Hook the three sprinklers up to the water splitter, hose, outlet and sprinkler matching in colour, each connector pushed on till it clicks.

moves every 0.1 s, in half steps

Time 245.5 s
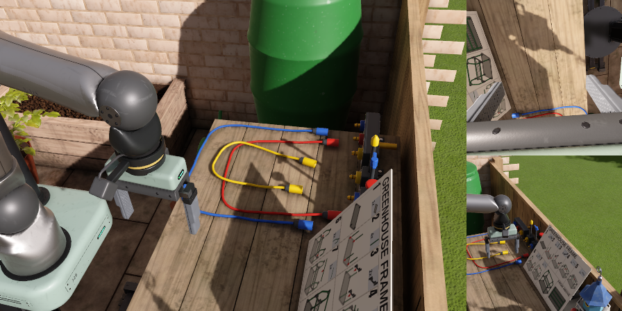C542 R459641369501600498406502533110e377582409

hold
B500504500
B500515500
B500529500
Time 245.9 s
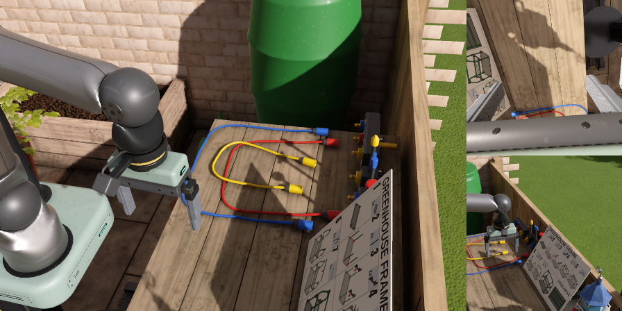C542 R460642373501600498406501533110e377582411

B500542500
B499551500
B499556500
B500558500
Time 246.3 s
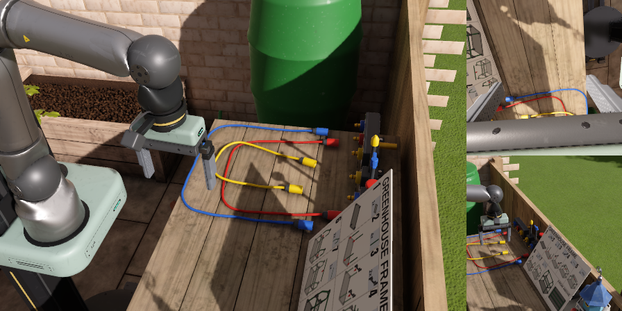C542 R464641392501600498406502533110e382582432

B500556500
B500550500
B499541500
B499529500
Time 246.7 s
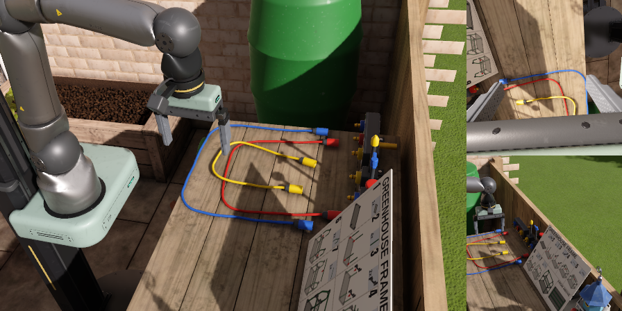C542 R471641416501600498406502533110e388582454

B501515500
hold
hold
hold
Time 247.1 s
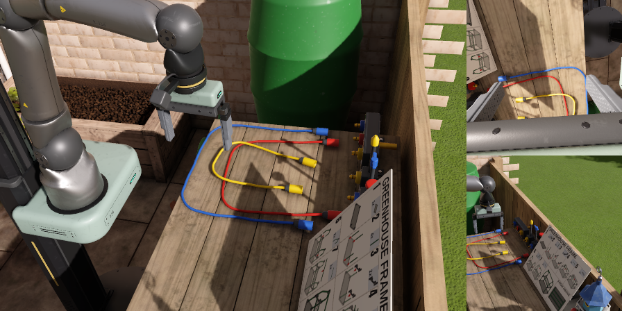C542 R471641418501600498406502533110e389582458

hold
hold
hold
R506510499492500503460
R512520497481502508460
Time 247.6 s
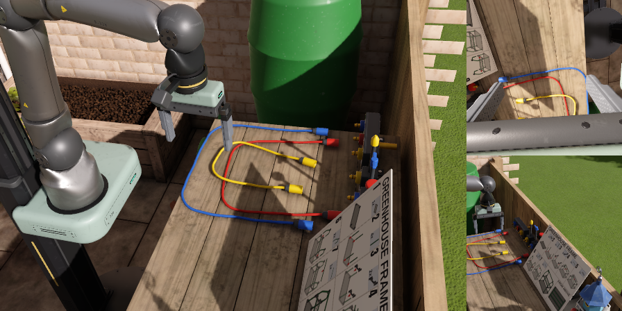C542 R472642418500600496406502533104e390582458

R520530498469500510460
R527540497460498512484
R534548498452494513500
R543552495446488512500
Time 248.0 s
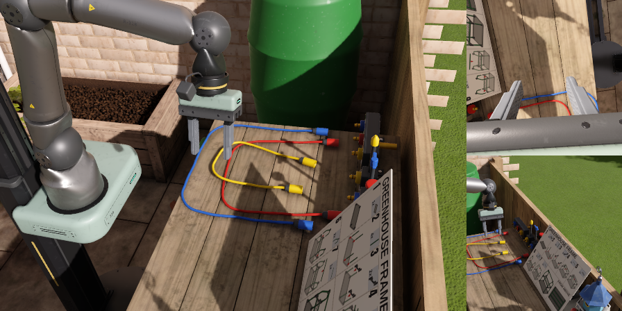C542 R478651417492594467405503531057e396583458

R547554497447480508500
R546554499451472504500
R548554500455466503500
R550554502460462501500
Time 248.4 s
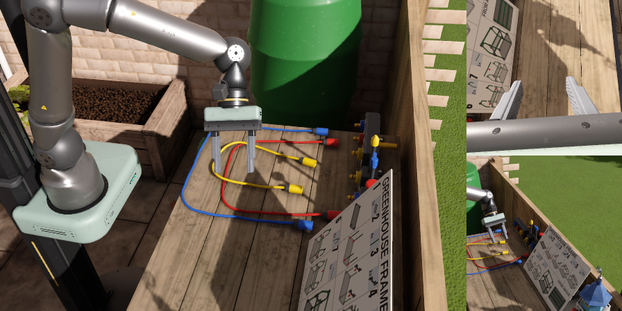C542 R488663417498574433401507510057e405586459

R552554502464456500500
R554552504470452501500
R554554506478448501500
R553554510482444500500
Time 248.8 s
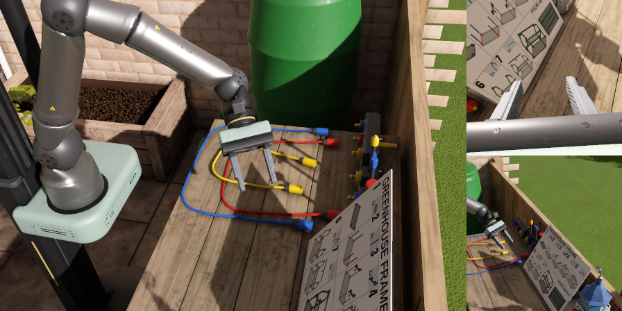C542 R500675418525557422404504472057e413589460

R551554512488444501500
R551556514494444503500
R549554512497444506500
R547554513501442506500
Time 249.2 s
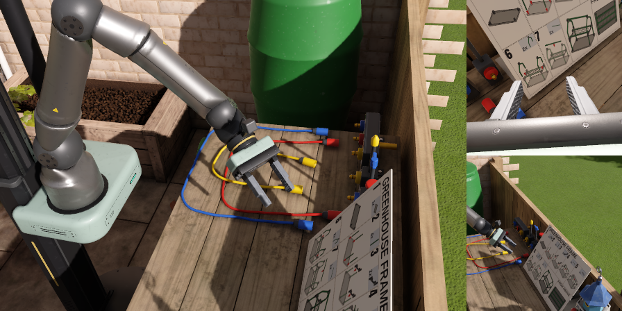C542 R512688421555553436424499435057e417591458

R547554515505442509500
R543554515507444511500
R539548515509450511500
R533542512509456511500
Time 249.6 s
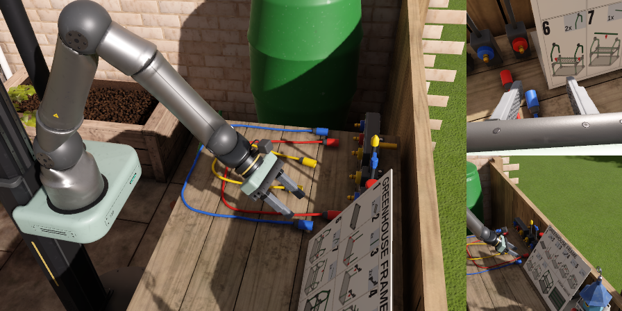C542 R521700426572561466458499409057e422594449

R523532509505466509500e508520434
R514518504504478504500e501518442
R508506501502490502500e498510466
R504500498e499504488
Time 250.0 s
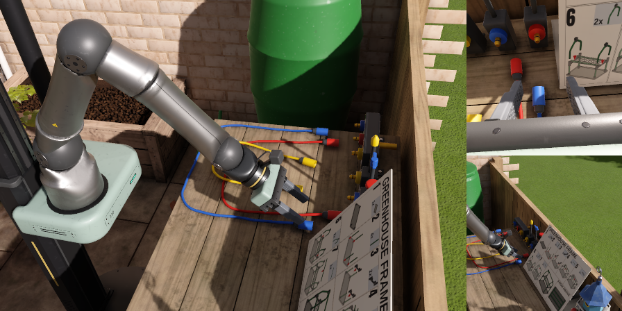C542 R525705427573565481475500403057e423598438

Re500500498
hold
R500504500500500500483
R501524508e512514481
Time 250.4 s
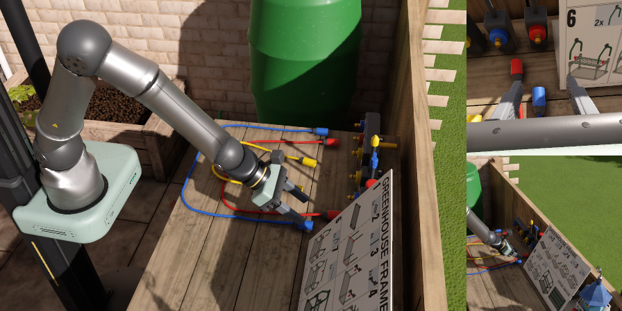C542 R525705427573565481475499403057e423598438

R502546516e526528471
R508562515e540538470
R513568512e545544473
R509554505502500500500
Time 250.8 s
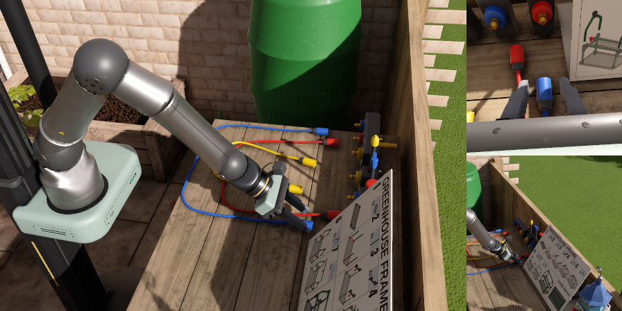C542 R527718430573566481475499403040e432606432

R504532502
R500512500
hold
R500500500
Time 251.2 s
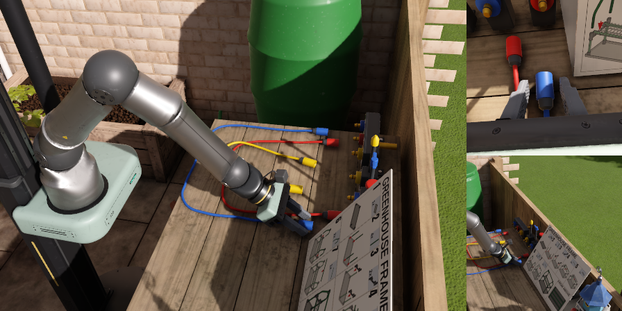C542 R527722430573566481475500403040e434609430

R500500500500500500460
hold
R500500500
hold
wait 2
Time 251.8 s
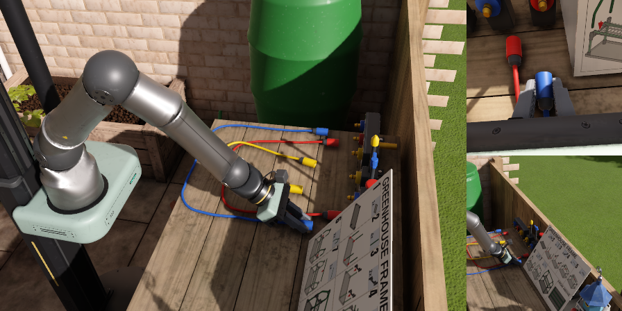C542 R527722430573566481475500403022e434609429

R486494482500506500500
R472488461500514500500
R475490441500516500500
R484498428500512500500
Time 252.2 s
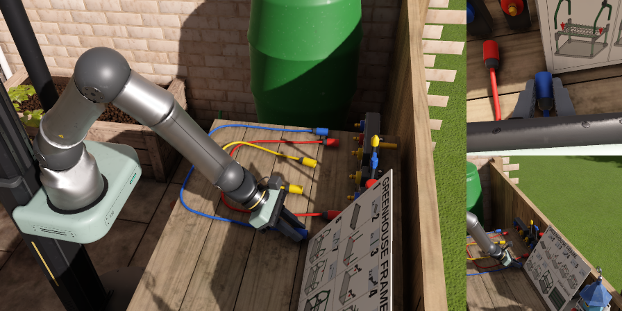C542 R523721421571566475466500406022e431607429

R491506443500508500500
R492510467500504500512
R495508487
hold
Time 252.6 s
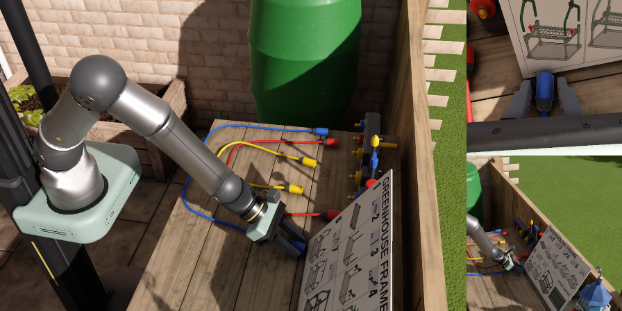C542 R521722414570566473464500407034e430609424

hold
hold
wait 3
R498486500
R494464501
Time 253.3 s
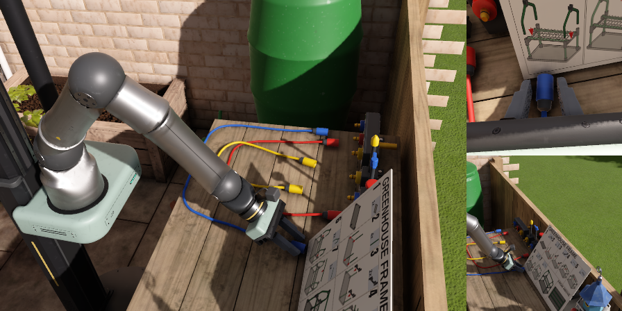C542 R521720414570566473464500407034e429608425

R497442508500498500524
R508428517498496500500
R530438534500490500500
R561466549500484500500
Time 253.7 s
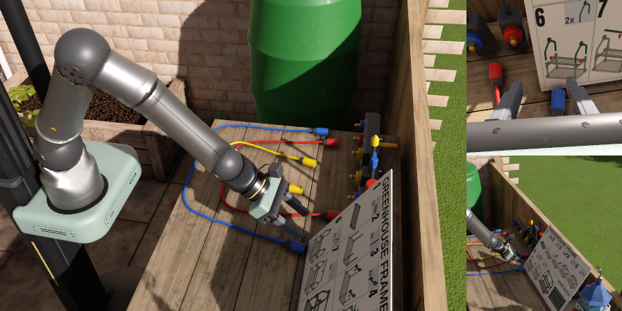C542 R523707418572565476468500405058e423600433

R578490557500482498500
R579496562500482498500
R566494552500484498500
R550496538498488500500
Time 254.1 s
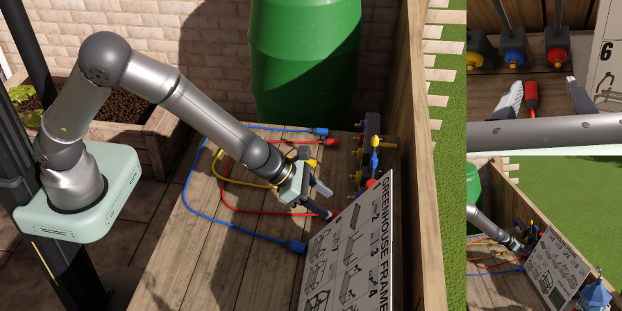C542 R541705432575565486482500402058e432604437

R530496522500492500500
hold
R500500500
hold
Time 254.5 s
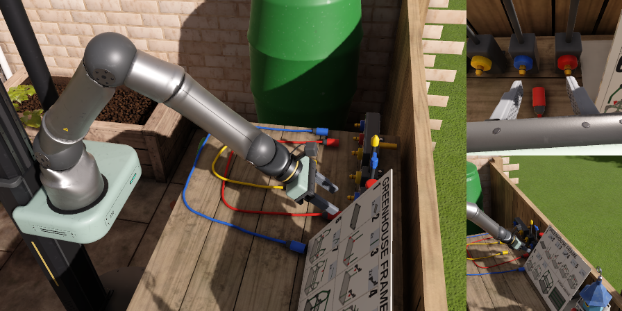C542 R544705434575565488484500401058e434605438

hold
R501522508500500500482
R502548518
R506566517
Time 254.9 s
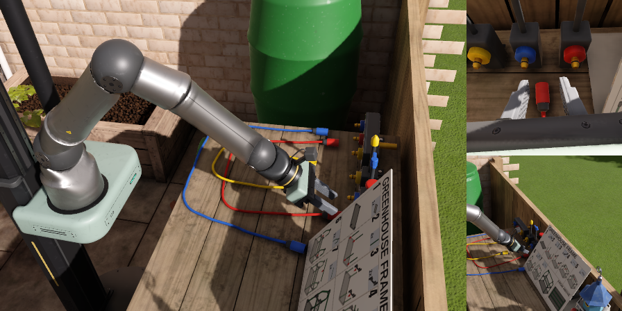C542 R544712436575565488484500401040e436608437

R509568511
R509552507
R506532503
R500514500
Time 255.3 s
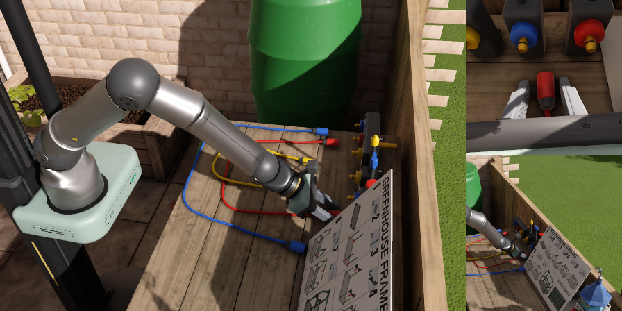C542 R546722437575565488484500401040e443616433

R500504498
hold
R500500500500500500460
hold
R502500500
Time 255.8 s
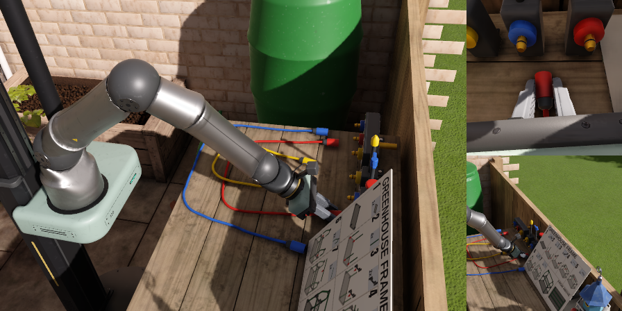C542 R546722437575565488484500401022e443616433

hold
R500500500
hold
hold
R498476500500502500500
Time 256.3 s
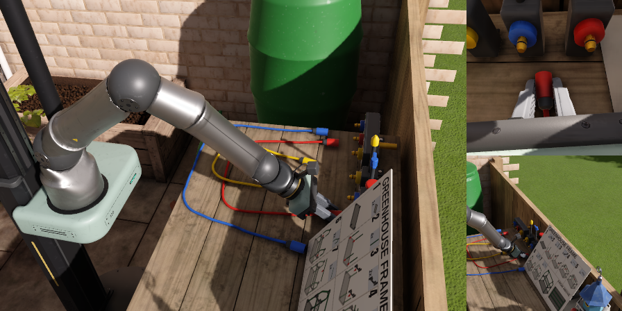C542 R546722437575565488484500401022e443616433

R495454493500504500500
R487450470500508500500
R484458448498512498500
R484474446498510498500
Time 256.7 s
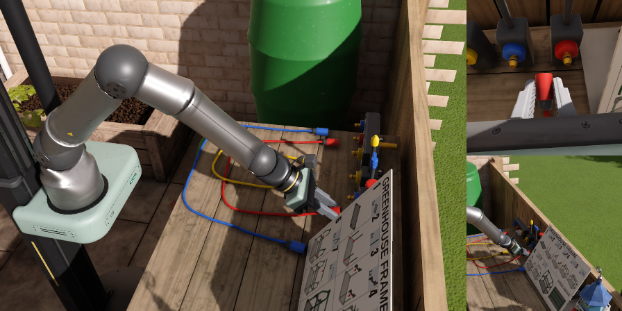C542 R544712431575564483479500402023e437609435

R489492456500506498500
R497500475500504498500
hold
hold
